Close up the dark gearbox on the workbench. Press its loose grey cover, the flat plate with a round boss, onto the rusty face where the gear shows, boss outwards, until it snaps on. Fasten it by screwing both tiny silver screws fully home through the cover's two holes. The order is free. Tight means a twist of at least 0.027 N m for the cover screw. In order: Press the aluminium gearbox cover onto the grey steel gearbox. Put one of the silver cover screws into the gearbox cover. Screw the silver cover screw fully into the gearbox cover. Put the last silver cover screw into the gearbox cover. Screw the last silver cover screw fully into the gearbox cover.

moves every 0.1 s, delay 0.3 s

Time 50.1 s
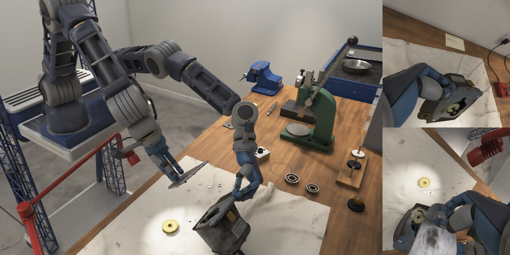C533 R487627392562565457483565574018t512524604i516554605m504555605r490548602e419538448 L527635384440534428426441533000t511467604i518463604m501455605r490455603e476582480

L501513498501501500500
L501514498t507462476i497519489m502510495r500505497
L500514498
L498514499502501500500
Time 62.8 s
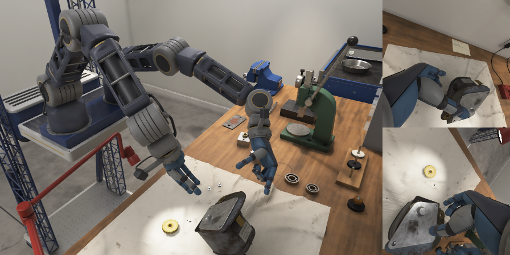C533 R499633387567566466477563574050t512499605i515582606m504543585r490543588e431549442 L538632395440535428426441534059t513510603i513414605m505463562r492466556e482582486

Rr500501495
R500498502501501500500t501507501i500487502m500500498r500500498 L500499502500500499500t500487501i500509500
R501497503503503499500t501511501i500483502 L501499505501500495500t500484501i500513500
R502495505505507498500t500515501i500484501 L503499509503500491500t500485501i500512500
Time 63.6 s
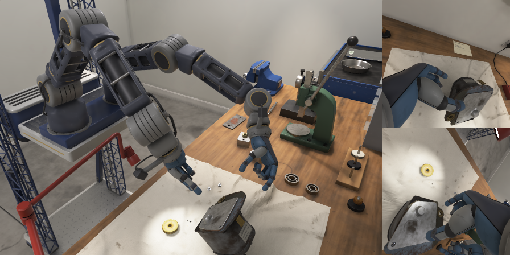C533 R500632388566566464484559579040t513502605i513573605m505537562r492534556e430548443 L539632398443543430421448532038t513495605i513426605m505463562r492466556e480577486

R505491511511513497500t500510500i500495500 L503501516508503484500t500492500i500510500
R505492511511513497500t500509500i500494500 L502502516509504484500t500492500i500505500
R505491511511513497500t500502500i500494499 L501502516508504484500t500497500i500504500e487488497
R505490511512513497500i500498500 L500503515508504484500t500496500e487488498
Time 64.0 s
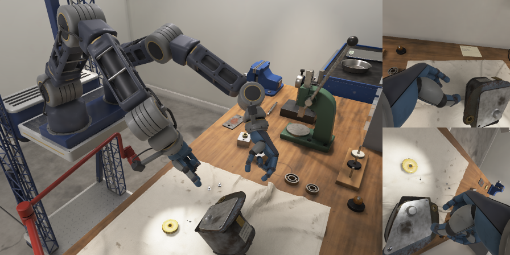C533 R502629393561569462503546589020t513516605i513559606m505537562r492534556e429546445 L541634404455563437411466530017t513482605i513441605m505463562r492466556e475569486

R505491511512512498500t500504499i500496499 L499503515509505484500t500494498i500508498r500500499e490489500
R505492511512512498500t501515496i502487496m500500498r500500498e496498499 L498504516509506485500t500499500i500501500r500499500e491489501
R506492512512512498500t500502500i500499500m500499500r500501500 L497505515509506485500t500499500r500499500
R505491511512512498500t500508498i501492498m500500499r500500499 L495505514509506485500r500500501
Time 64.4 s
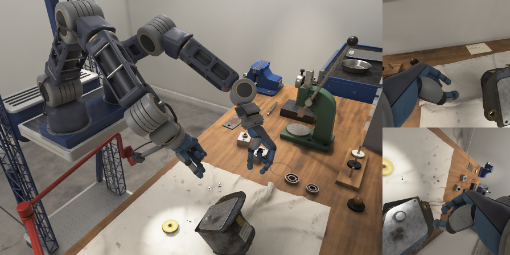C533 R504625397557574463523529593013t513520605i513555605m505537562r492534556e428544446 L543636411469580449407484532009t513476605i513445605m505463562r492466556e470563486

R506491512513511498500t499495502i498507502m500500501r500500501 L494506514509507486500
R505492512513511498500i499505501 L493506514509507486500
R505492512513511498500 L492507514509507486500
R506491512514510498500 L491507513509508487500
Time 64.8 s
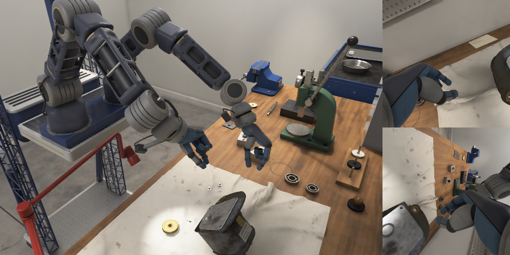C533 R507622402552579467540511591001t513528603i514548604m505536562r492534555e426543447 L542639418484591463408500540007t513475604i513447605m505463562r492466556e466558488

R506491512514510499500 L490509512509509487500
R506492512514510499500 L489509511509509487500
R506492512514510499500 L488508510509509487500
R505492511514510499500 L486508508509510487500
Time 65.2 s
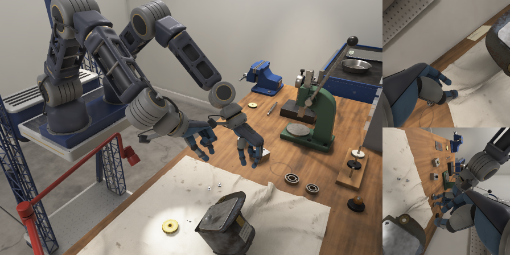C533 R510619407549584476555491583008t512524605i513554605m505537562r492534555e425542447 L539643424500597477415512551007t513475605i513447605m505463562r492466556e469553495

R505492511514509499500 L486509507509510488500
R506492511514509499500 L485509506509510488500
R506492511515509499500 L484509505509510488500
R506492512515509499500 L485509505509511488500
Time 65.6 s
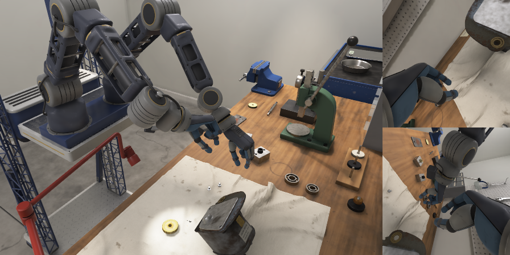C533 R512616412547587487566474570009t512524605i513554605m505537562r492534555e425541448 L534647428517598489427520565007t513475605i513447605m505463562r492466556e474552501

R505493511515508500500 L485510504509512489500
R505493511515508500500 L484510504508511490500
R506492511515508499500 L484510503508512489500
R506492510515508499500 L484510502508512489500
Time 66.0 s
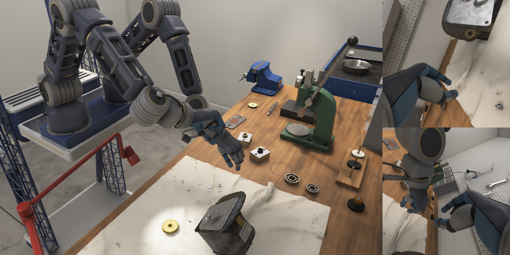C533 R515613418547588501575459553009t512524605i513554605m505537562r492534555e425540449 L529651430534594498443522579007t513475605i513447605m505463562r492466556e473552500

R505493510515508500500 L485510502508512490500
R505493510516507500500 L485509501508513490500
R506493510516507500500 L485509501508514490500
R506494509516507500500 L485510500508514491500e501505495
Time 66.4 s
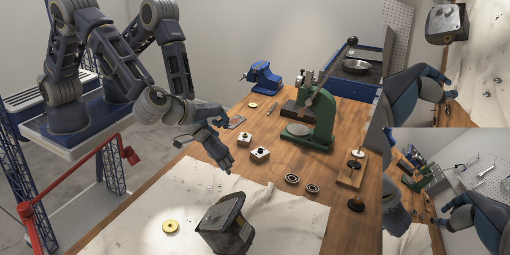C533 R518610422549586515580449533009t512524605i513554605m505537562r492534555e424540450 L522656431549587502462519590007t513475605i513447605m505463562r492466556e472553498

R505493509516507500500 L485511500508514492500
R505494509516506500500 L486512500507514492500
R505494509515506500500 L487512500507515492500
R505494507515506500500 L489512501506514493500
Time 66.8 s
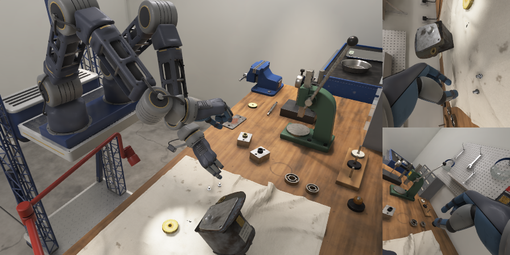C533 R521607427551580531582444511009t512524605i513554605m505537562r492534555e424540450 L517660431561579501484512598007t513475605i513447605m505463562r492466556e471555495

R504495506512505500500 L492510501504511495500
R502497504508503500500 L495507501503508496500
R500497503504501500500
hold
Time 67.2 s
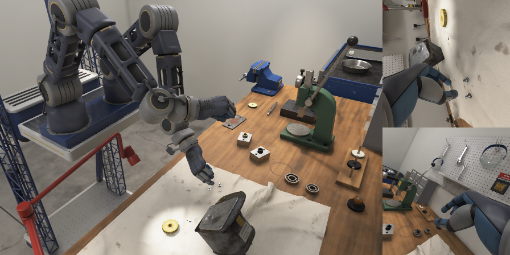C533 R524605430554572544582444490009t512524605i513554605m505537562r492534555e424540450 L512665431569572494506503600007t513475605i513447605m505463562r492466556e473558493

R499499501
hold
L499501500
L498507500
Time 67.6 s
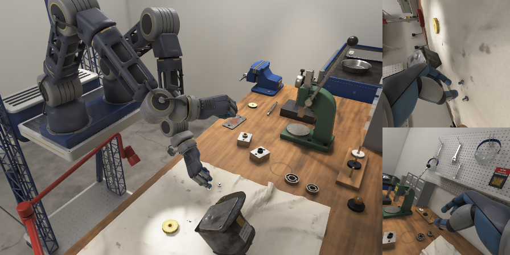C533 R524604431555570546582445486009t512524605i513554605m505537562r492534555e424540450 L511667431571570492511500599007t513475605i513447605m505463562r492466556e473558493

L498512499500501501500
L499510499
L499507501500500500500
L499503501
hold
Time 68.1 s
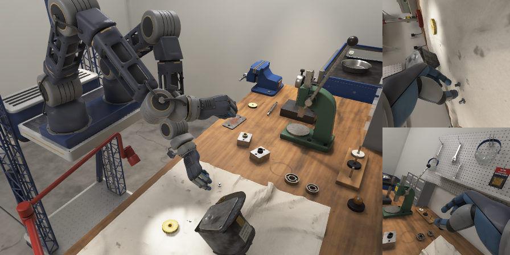C533 R524604431555570546582445486009t512524605i513554605m505537562r492534555e424540450 L511671430570571491512500599007t513475605i513447605m505463562r492466556e474562491

hold
Lt500495500i500505500
hold
Lt500495500i500506500
Lt500496499i501504499r500500499
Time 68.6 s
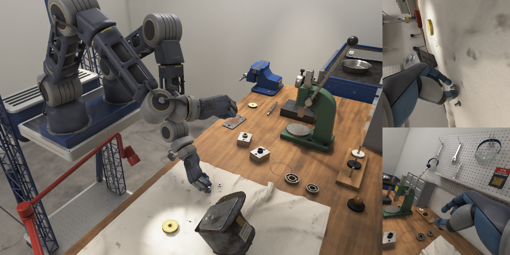C533 R524604431555570546582445486009t512524605i513554605m505537562r492534555e424540450 L511672430570571491512500599007t513474605i513447605m505463562r492466556e475562491

Lt499499500i500502500
Lt500499500
Lt500499500i500501500
Lt501494498i501507498m500500498r500500499
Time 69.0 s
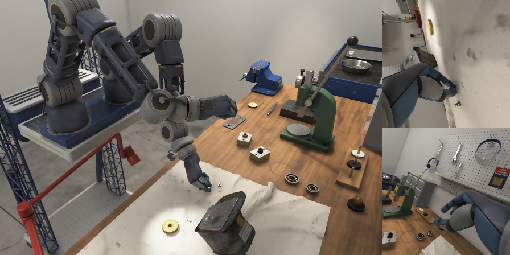C533 R524604431555570546582445486009t512524605i513554605m505537562r492534555e424540450 L511672430570571491512500599000t513469604i514453605m505463562r492466556e475562491

Li501506498m500500497r500500497
Lt500496499i501504499
Lt500498499i500502499m500500497
Lt500498500
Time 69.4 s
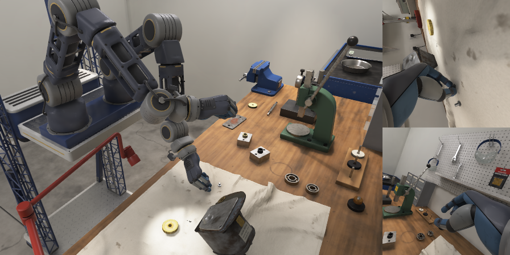C533 R524604431555570546582445486009t512524605i513554605m505537562r492534555e424540450 L511672430570571491512500599000t513468604i514454605m505463561r492466555e475562491

Lt500499500m500500499
R499499501501501500500 L499498501t501496499i501504499
R500499502504502500500 L499496501t501493498i501506498m500500499r500499499
R501500503507503501500 L500493501499500500500m500500498r500499498
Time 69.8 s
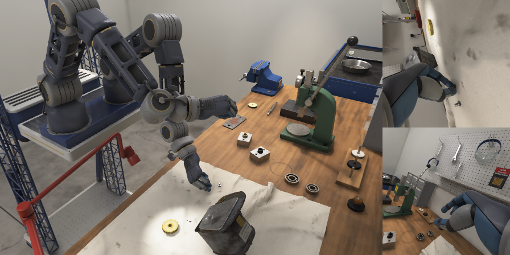C533 R524604431555570546582445486009t512524605i513554605m505537562r492534555e424540450 L511672430570571491512500599000t513469604i514454605m505463558r492466552e475562491

R501501504511504501500 L501490501496500501500
R501501505513505501500 L502487502491499503500m500500498r500500498
R502502504514506501500 L505483504487499505500m500500498r500499498
R502503504515506502500 L508479505484499507500e524498531
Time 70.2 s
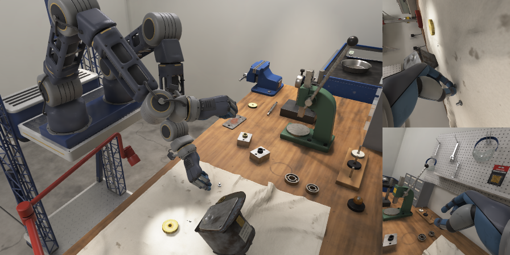C533 R525604432556567550582447478009t512524605i513554605m505537562r492534555e425540449 L511670430570571491512502599000t513468604i514454605m505463557r492465551e475561492

R501504504515505502500 L511478506482499508500
R500504505514505501500 L512479507482500508500
R500504504514506501500 L513481507483501508500
R500504504514506502500 L514482508483502508500
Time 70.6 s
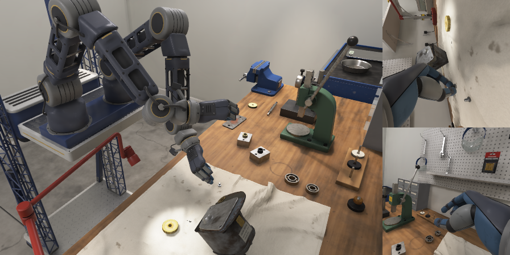C533 R526606434559556559581456461009t512524605i513554605m505537562r492534555e425541448 L513663431564573477509523597000t513468604i514454605m505463555r492464549e484560505

R500505504515506502500 L514482508483502508500
R500505504515506501500 L514482508484503509500
R499505503514506501500 L514482508484504510500
R499506503514506502500 L515482508484505510500
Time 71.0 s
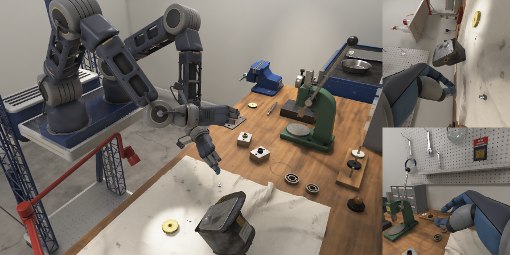C533 R526607435563544564578468445009t512524605i513554605m505537562r492534555e426542447 L519655434554572457506548588000t513468604i514454605m505463555r492464549e493562519

R499506502514506502500 L514482508485506510500
R498506502514506502500 L514482508486507510500
R498506502514506501500 L514482508486507511500
R498506502514506501500 L513481508487508511500
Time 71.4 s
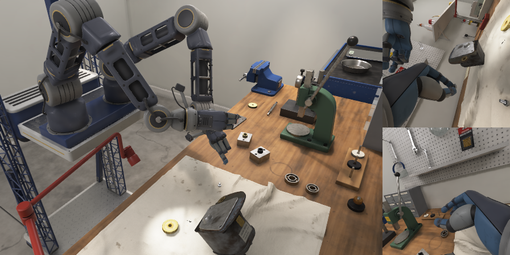C533 R527610437568531566572484433009t512524605i513554605m505537562r492534555e426543446 L525647436541566437502568573000t513468604i514454605m505463555r492464549e500567533

R498506502514506502500 L512480508488510511500
R498505502514507502500 L511480507488511511500
R498505502514507501500 L509479507490511512500
R498506502514506501500 L508479506492512512500
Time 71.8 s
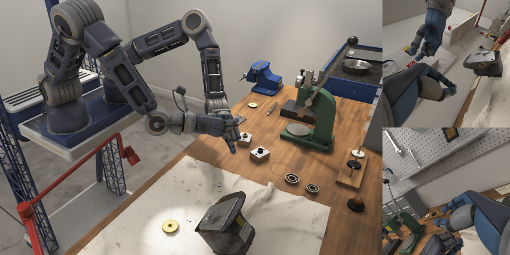C533 R527613437574518565566501425009t512524605i513554605m505537562r492534555e427544445 L531638439522558421497581559000t513468604i514454605m505463555r492464549e504573544

R497506501514506502500 L506478505493513512500
R498506501514507502500 L504478504495514512500
R498505502514507502500 L502477504497514512500
R497506502514507502500 L500478503499513511500
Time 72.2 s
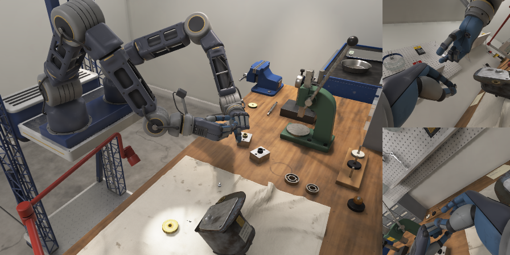C533 R526615437580506560558520421009t512524605i513554605m505537562r492534555e427545445 L535629441498548412492588548000t513468604i514454605m505463555r492464549e505577546

R497505502514507501500 L498481502500511509500
R498505502513507501500 L497487501501508507500
R498504501510506501500 L498493500
R498502501507504501500
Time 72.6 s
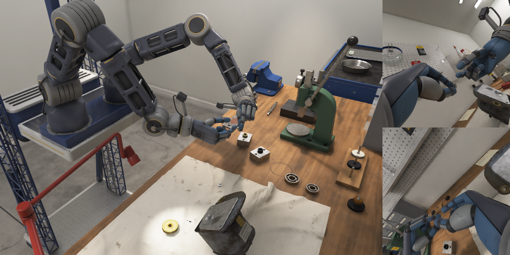C533 R526618438586497552549538421009t512524605i513554605m505537562r492534555e428545444 L535620443473542414486587547000t513468604i514454605m505463555r492464549e504576544

hold
hold
R503499504496502494500
R508499506492504489500 L499499501
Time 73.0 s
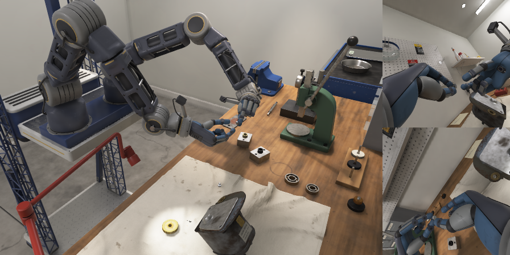C533 R525619438589492544542550424009t512524605i513554605m505537562r492534555e428545444 L534618443466542416485586548000t513468604i514454605m505463555r492464549e504575543

R509499506494503492500
R508498505
R506498504 Lt501493497m500499499r500500499
R504498503
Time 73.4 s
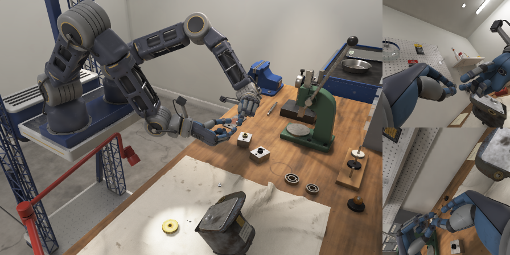C533 R528619439590486542544540420009t512524605i513554605m505537562r492534555e433549445 L535618443466542415485586548000t513468604i514454605m505463555r492464549e504575543

hold
hold
Lt501495499i501505499
Lt500497499i500503499m500501501r500500501
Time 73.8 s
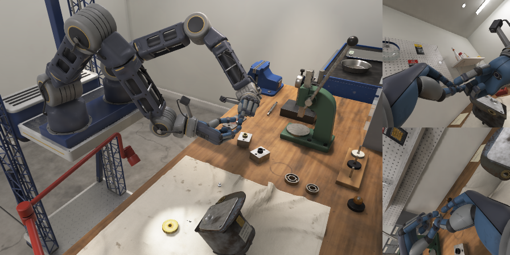C533 R531619440590485541544539419009t512524605i513554605m505537562r492534555e434549445 L535618443466541415485586548000t513467604i514454605m505462554r492464548e504575543

R499499501501500500500t500502500 Lm500501502r500501502
R499499502507499500500t501507499i501496499m500500499r500500499
R499499503513498501500t500506500i500496500m500500501r500500501 Lm500500502r500501502
R499499502512498501500t500505500m500500501r500500501
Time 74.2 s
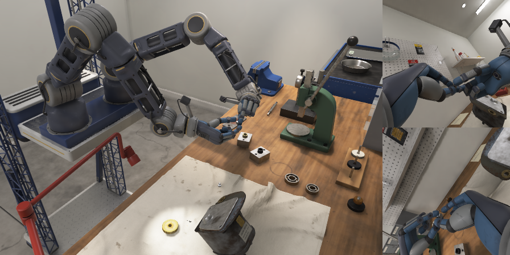C533 R531619440590485541544540419009t512524605i513554605m505537562r492534555e434549445 L535618443466542415485586548000t513467604i514454605m505463555r492464548e504575543

R499499501507499500500t500504500i500498501m500500501r500500501
R499499500503500500500t500505500i500500501
Rt500503499i500497499m500500499r500500499
Rt501506498i501492497m500500498r500500498
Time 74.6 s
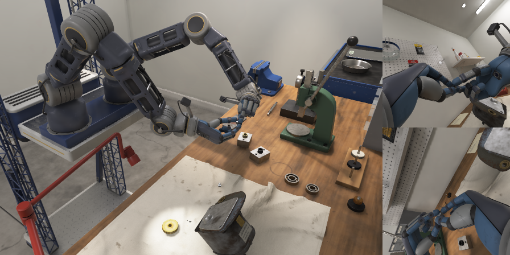C533 R531619441589480541545552427002t513530605i513551605m505537563r492534556e432550443 L535618443466541415485586548000t513468604i514454605m505463557r492465550e504575543

R499499501t501509496i502488495m500500497r500500497
Ri501490496
Rt501511496m500500497r500500498
Ri501491497m500500497r500500498
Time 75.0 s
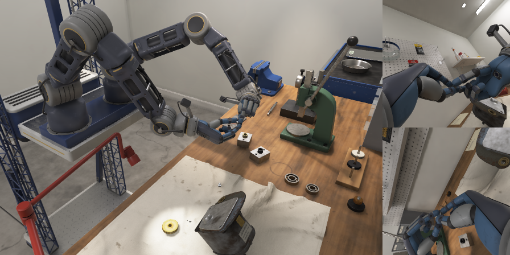C533 R531619441589479540545553428000t512531605i513550605m505537562r492534555e432550443 L535618443466541415485586548000t513468604i514453605m505463557r492465551e504575543

Rr500500498
Rm500500497r500500498 Lt501498500i501503499
Lt500499500i500501500
Ri502490497m500500497r500500498 Lt500501500i500499500
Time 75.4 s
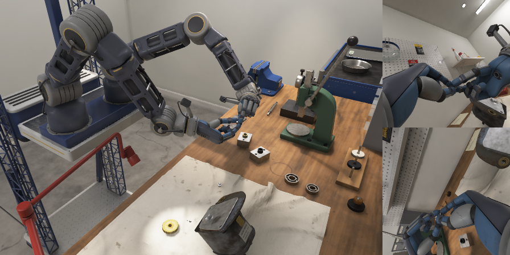C533 R531619441589479540545553428000t512531604i513549605m505537558r492534552e432550443 L534618443466541415485586548000t513468604i514454605m505463557r492465551e504575543

Lt500503500i500497500
Lt500505500i499495500
Rm500500498r500501498
Li499496500m500500502r500500502
